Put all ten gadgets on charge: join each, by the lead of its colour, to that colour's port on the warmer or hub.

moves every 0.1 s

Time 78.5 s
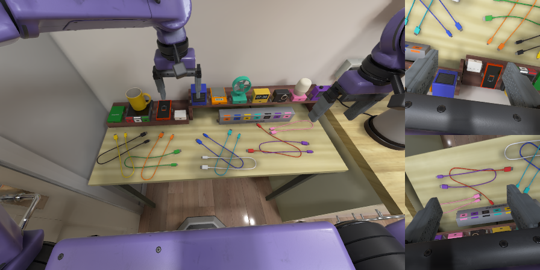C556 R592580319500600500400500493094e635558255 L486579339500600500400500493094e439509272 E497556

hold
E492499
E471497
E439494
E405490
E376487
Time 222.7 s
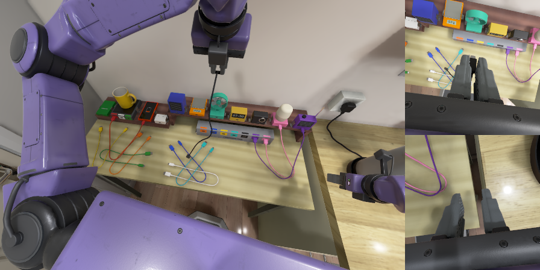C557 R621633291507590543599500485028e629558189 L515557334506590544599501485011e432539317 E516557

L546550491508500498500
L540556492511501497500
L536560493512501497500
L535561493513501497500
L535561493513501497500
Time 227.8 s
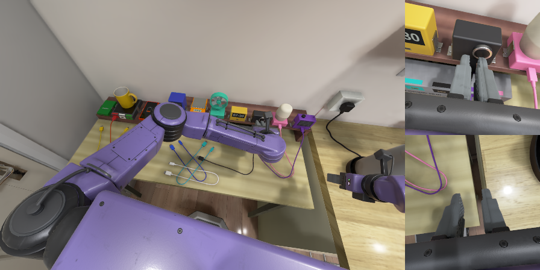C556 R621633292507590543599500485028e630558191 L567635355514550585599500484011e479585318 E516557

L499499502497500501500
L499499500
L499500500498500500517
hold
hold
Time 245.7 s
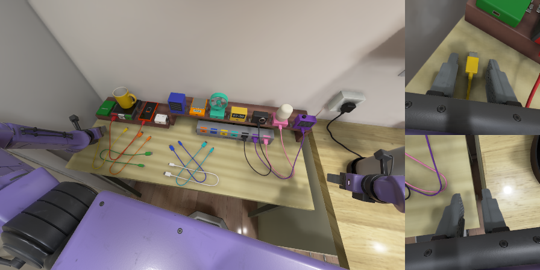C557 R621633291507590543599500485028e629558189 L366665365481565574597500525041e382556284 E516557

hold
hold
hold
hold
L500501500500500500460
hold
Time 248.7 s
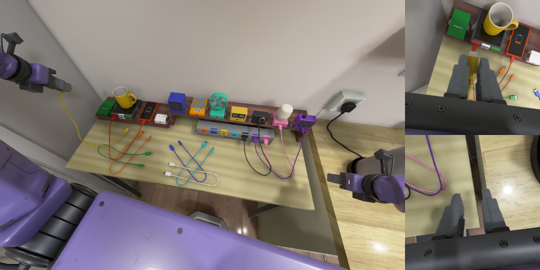C557 R621633291507590543599500485028e629558189 L381588357502584554600499498016e429502276 E516557

L512431474525506499500e556486477
L512430475525506499500e552491480
L512430474525506498500e546495482
L511432473525506498500e538498485
L509439475522505498500e529499487
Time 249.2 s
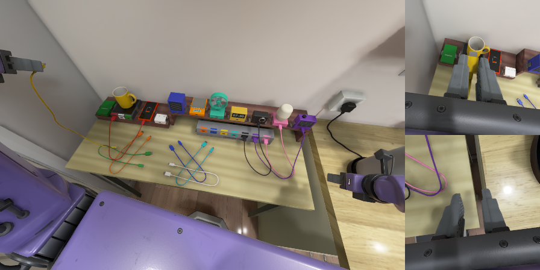C557 R621633291507590543599500485028e629558189 L386559346509561579599500489016e450498267 E516557

L508449479519505498500e521500490
L506463485514504498500e513500493
L504474489510503498500e508500496
L501484494e505501499
L500491496503500499500e504501502
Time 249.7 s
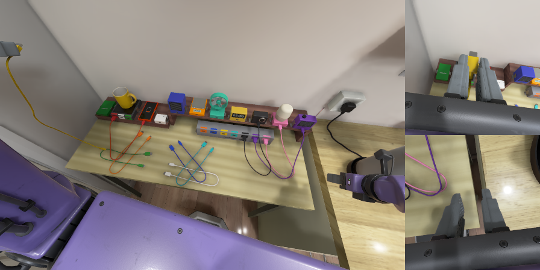C557 R621633291507590543599500485028e629558189 L388546341514546588599500485016e457498265 E516557

Le503501503
hold
hold
hold
hold
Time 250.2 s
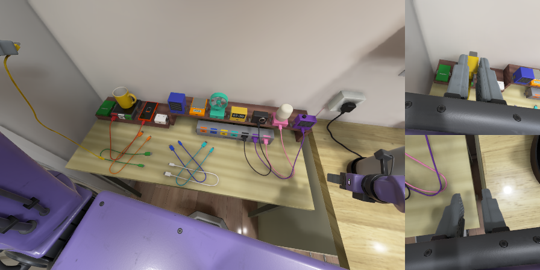C557 R621633291507590543599500485028e629558189 L388546341514546588599500485016e457499265 E516557

hold
L500500500
hold
hold
hold
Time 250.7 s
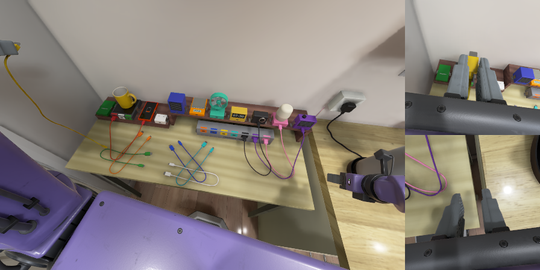C557 R621633291507590543599500485028e629558189 L388546341513546588599500485016e457499265 E516557

hold
hold
hold
hold
hold
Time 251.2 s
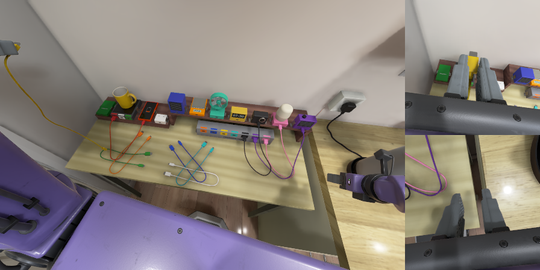C557 R621633291507590543599500485028e629558189 L388546341513546588599500485016e457499265 E516557

hold
hold
hold
hold
hold
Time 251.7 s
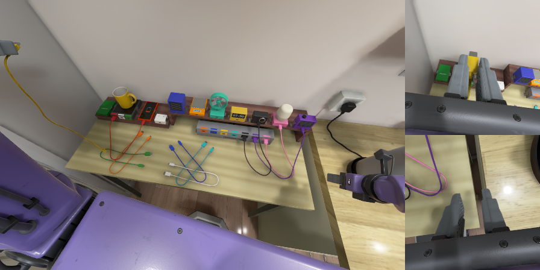C557 R621633291507590543599500485028e629558189 L388546341513546588599500485016e457499265 E516557

hold
hold
hold
hold
hold
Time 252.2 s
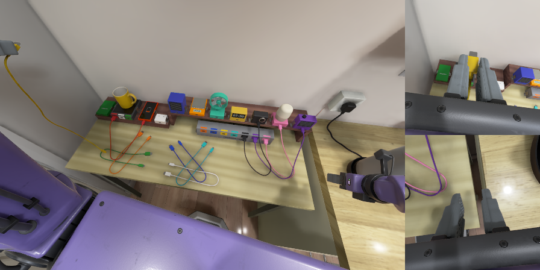C557 R621633291507590543599500485028e629558189 L388546341513546588599500485016e457499265 E516557

hold
hold
hold
hold
hold
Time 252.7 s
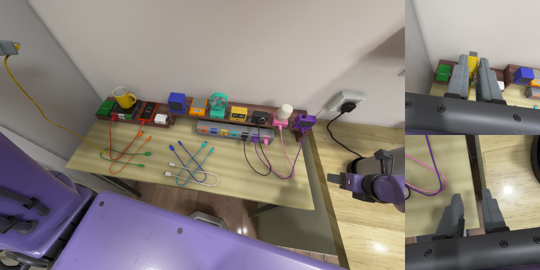C557 R621633291507590543599500485028e629558189 L388546341513546588599500485016e457499265 E516557

hold
hold
hold
hold
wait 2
L505500503500502500500
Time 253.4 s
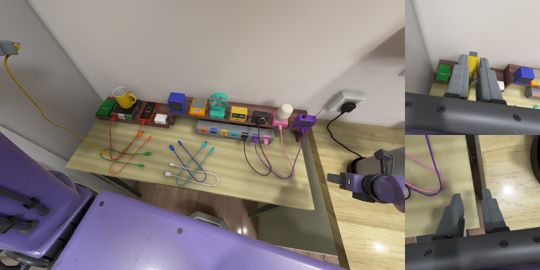C557 R621633291507590543599500485028e629558189 L388546341513546588599500485016e457499265 E516557

L515501509499507499500
L531501518497514498500e498500503
L550503526495522497500e497501506
L570504531493530497500e498501508
L589505531492537496500e498502509
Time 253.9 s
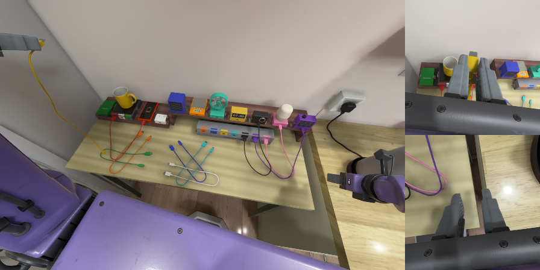C557 R621633291507590543599500485028e629558189 L402546348532549581594496465016e457499267 E516557

L606505526490544497500e498502509
L618504515488550497500e499502509
L625502501486555499500e500502509
L625500485484558502500e501502508
L618497470484559504500e501502507
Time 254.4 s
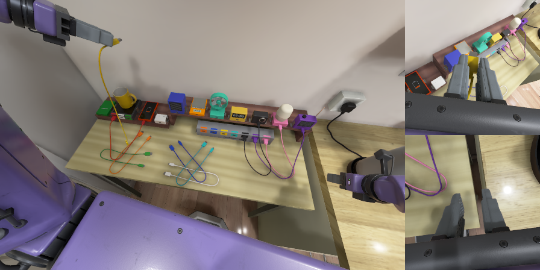C557 R621633291507590543599500485028e629558189 L448548354574558533551483415016e458500270 E516557

L606493459485558507500e499501506
L589489452487555508500e497501506
L572486451489551509500e495501506
L555484454492545509500e493501507
L540484461494538509500e491501508
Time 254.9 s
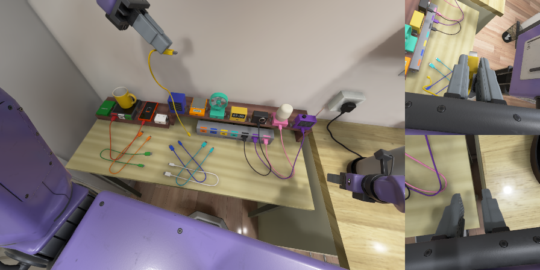C557 R621633291507590543599500485028e629558189 L484544337566567465483468407016e457500273 E516557

L529486468496531508500e490501508
L520488476497524506500e490501508
L513491483498518504500e492501507
L507493489499511503500
hold
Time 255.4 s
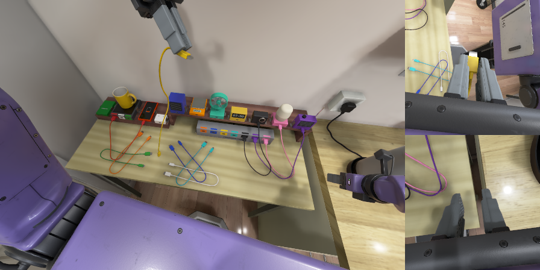C557 R621633291507590543599500485028e629558189 L493540327544570444456462419016e454501275 E516557

hold
L500500499500501500500
hold
hold
hold
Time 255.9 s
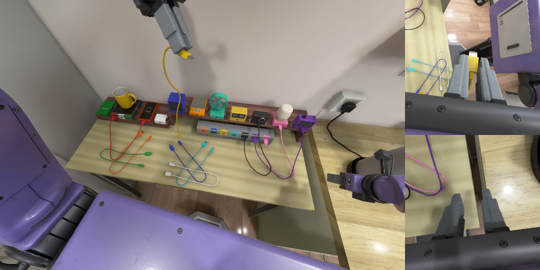C557 R621633291507590543599500485028e629558189 L494539326542570443455461420016e454501276 E516557

hold
hold
hold
hold
hold
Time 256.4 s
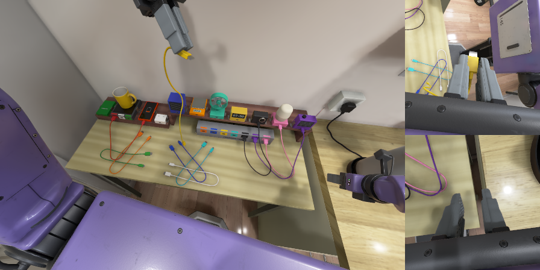C557 R621633291507590543599500485028e629558189 L494539326542570443455461420016e454501276 E516557

hold
hold
hold
hold
hold
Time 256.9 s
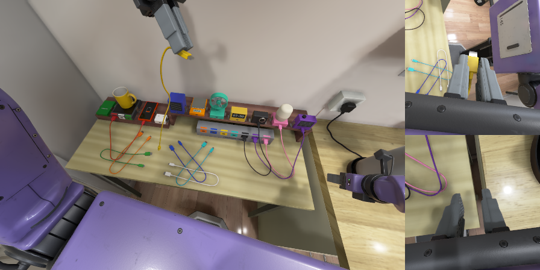C557 R621633291507590543599500485028e629558189 L494539326542570443455461420016e454501276 E516557

hold
hold
hold
hold
hold
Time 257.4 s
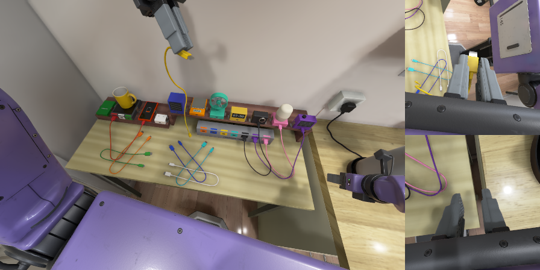C557 R621633291507590543599500485028e629558189 L494539326542570443455461420016e454501276 E516557

hold
hold
hold
hold
hold
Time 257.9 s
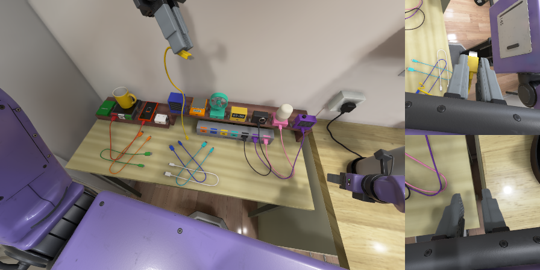C557 R621633291507590543599500485028e629558189 L494539326542570443455461420016e454501276 E516557

hold
hold
hold
hold
hold
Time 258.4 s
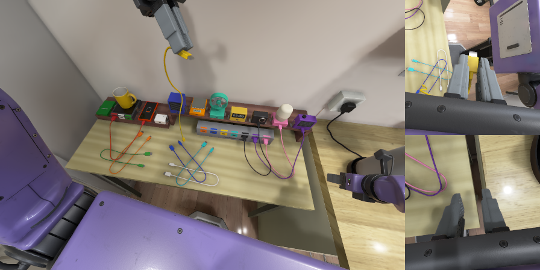C557 R621633291507590543599500485028e629558189 L494539326542570443455461420016e454501276 E516557

hold
hold
hold
hold
hold
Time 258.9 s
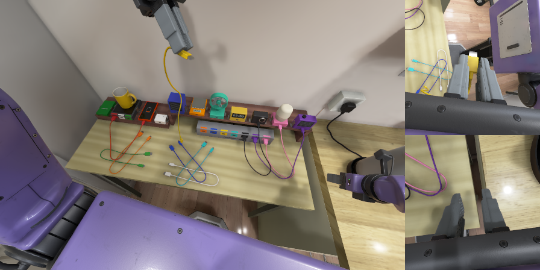C557 R621633291507590543599500485028e629558189 L494539326542570443455461420016e454501276 E516557

hold
hold
hold
hold
hold
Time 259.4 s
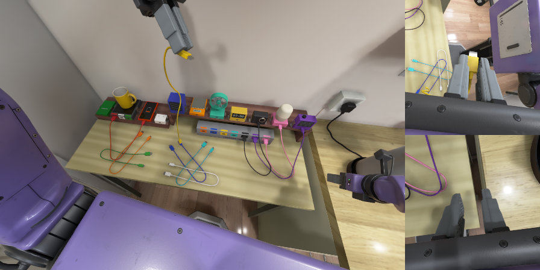C557 R621633291507590543599500485028e629558189 L494539326542570443455461420016e454501276 E516557

hold
hold
hold
hold
hold
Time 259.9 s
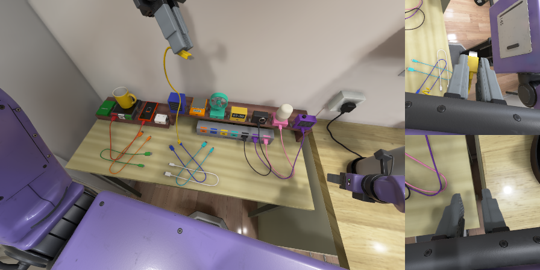C557 R621633291507590543599500485028e629558189 L494539326542570443455461420016e454501276 E516557

hold
hold
hold
hold
hold
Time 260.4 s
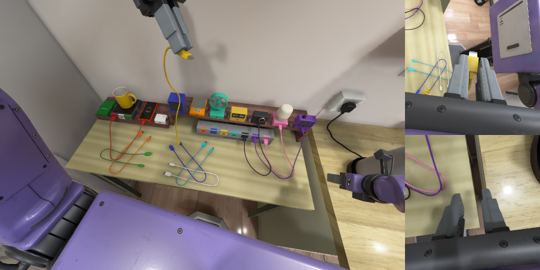C557 R621633291507590543599500485028e629558189 L494539326542570443455461420016e454501276 E516557

hold
hold
hold
hold
hold
hold
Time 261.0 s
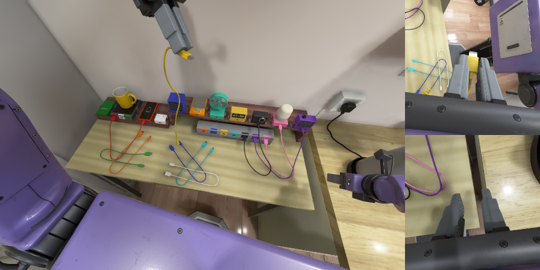C557 R621633291507590543599500485028e629558189 L494539326542570443455461420016e454501276 E516557

hold
hold
hold
L508500500499496497500e499500498
L517500499499493493500e500499495
L527500497498488489500e505497489
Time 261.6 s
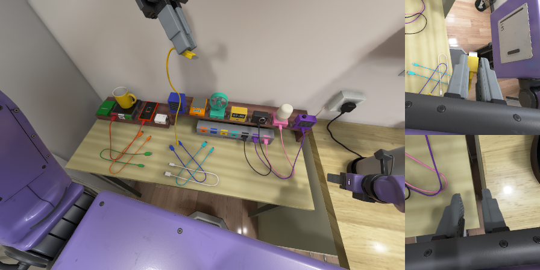C557 R621633291507590543599500485028e629558188 L497539326548568444457462418016e454501275 E516557

L535500496498485485500e517497482
L539500495497483483500e543502476
L539500496498483483500e560509474
L528500498499488488500e551510480
L516500500
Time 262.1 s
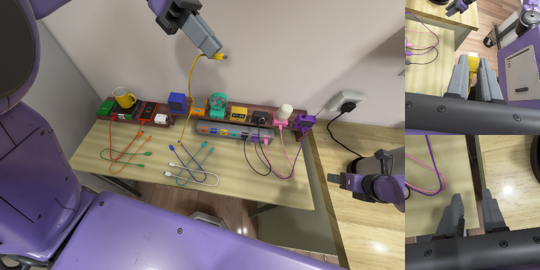C557 R621633291507590543599500485028e629558189 L511539325571554455468468411016e469502267 E516557

hold
hold
hold
hold
hold
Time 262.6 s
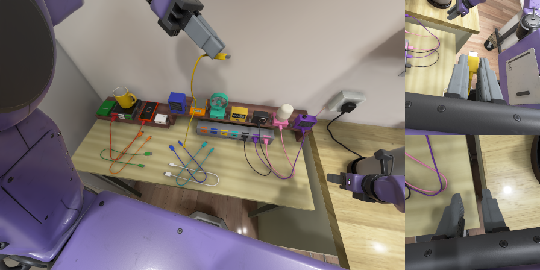C557 R621633291507590543599500485028e629558189 L511540325572553455468468411016e472503266 E516557

hold
L501499499
hold
hold
L500500500
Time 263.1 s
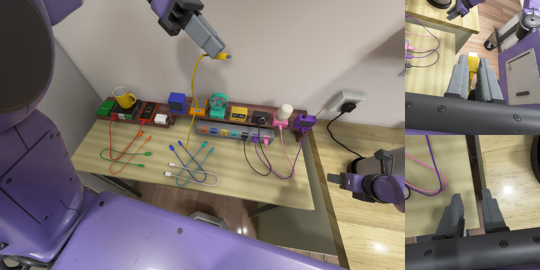C557 R621633291507590543599500485028e629558189 L512539325572553455468468411016e472503266 E516557

hold
hold
hold
hold
hold
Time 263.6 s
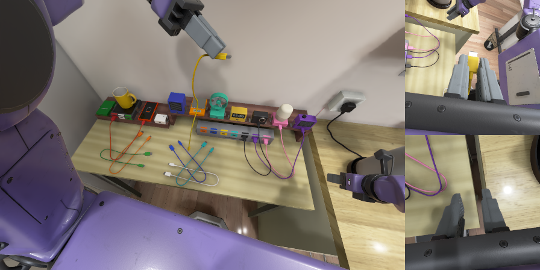C557 R621633291507590543599500485028e629558189 L512539325572553455468468411016e471503266 E516557

hold
hold
hold
hold
hold
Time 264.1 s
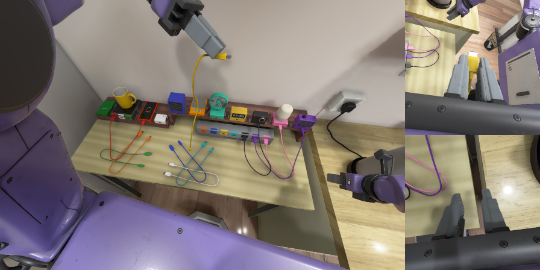C557 R621633291507590543599500485028e629558189 L512539325572553455468468411016e471503266 E516557

hold
L499500500
L498500500
hold
hold
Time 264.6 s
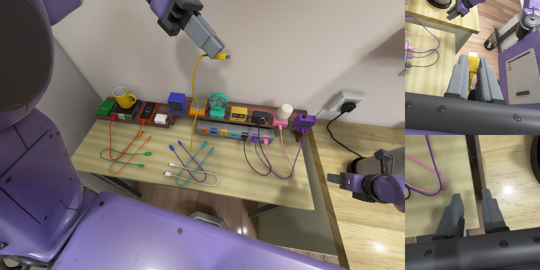C557 R621633291507590543599500485028e629558189 L511539325572553455468468411016e471502266 E516557

hold
L500500500
hold
hold
hold
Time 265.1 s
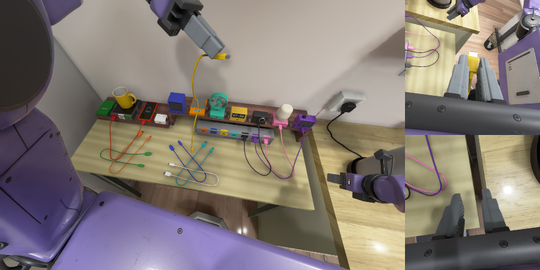C557 R621633291507590543599500485028e629558189 L511539325572553455468468411016e471502266 E516557

hold
hold
hold
hold
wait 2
L502500501500499500500
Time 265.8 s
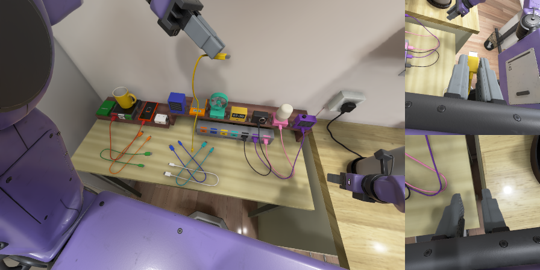C557 R621633291507590543599500485028e629558189 L511540325572553455468468411016e471502266 E516557

L506499502500499499500
L512499503500498498500e500500501
L519499505499497497500e498500502
L526498507498495496500e496499503
L531497509498493496500e495499504
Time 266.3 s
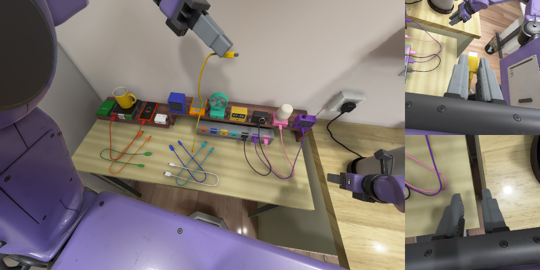C557 R621633291507590543599500485028e629558189 L517539326574551457470468410016e471503267 E516557

L536496510498491495500e493498504
L540494512498489494500e490498504
L543493513498487493500e487497505
L543492514498486492500e482496506
L540492514498485492500e476495508
